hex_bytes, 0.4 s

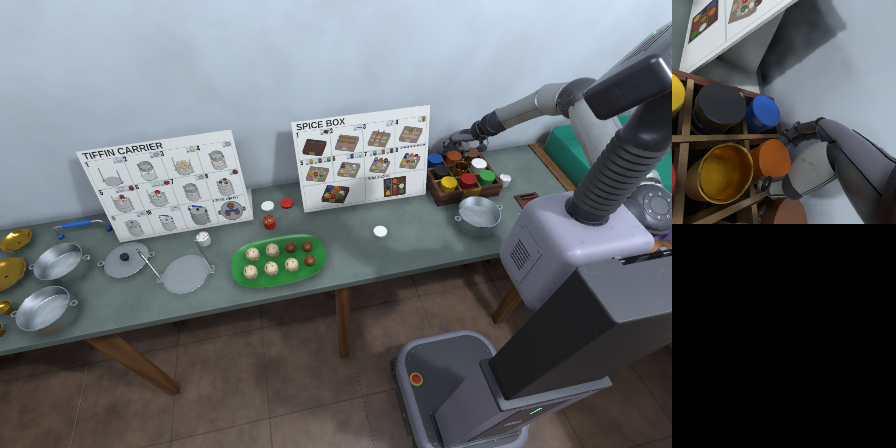R 395 844 976, 0 100 0, -79 0 62, 45, tips 13 10 104, 20 68 105, 5 67 105, -8 34 49. Base. Camera 916, -2 78 62, 100 2 0

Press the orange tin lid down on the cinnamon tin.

7F1821810800800800A0B80080080080080080080080080080080A7EB800800800
